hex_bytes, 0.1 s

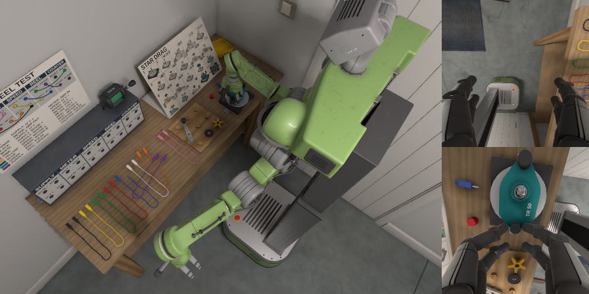R 100 1227 916, 0 100 0, 87 0 -49, 23, tips 19 -19 146, 18 19 147, -18 18 146, -18 -18 146. L -95 1119 166, 0 100 1, -79 -1 62, 126, tips 18 74 147, 18 -74 147, -18 -74 147, -18 74 147. Base. Camera 1309, 4 88 47, 100 -4 0

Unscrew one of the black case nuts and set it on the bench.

80D7D08057F7807AD7D21800800800800800800800800800800800800800800800800800800000800800800800800800800800800800800800800800800
